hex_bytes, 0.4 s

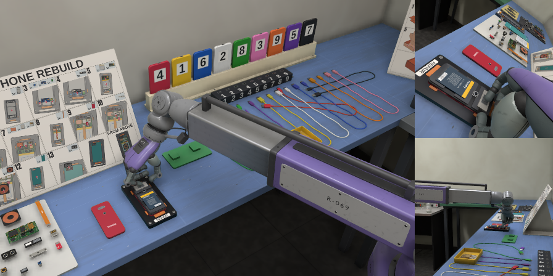R -138 832 815, 12 99 -7, -83 6 -56, 6, tips 17 29 104, 19 64 102, 6 36 87, -9 31 78, -18 32 70. Base. Camera 851, 2 63 78, 100 -3 0

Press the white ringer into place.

800805826800800800E748008008007F0828818800800800800800800800800800803801803
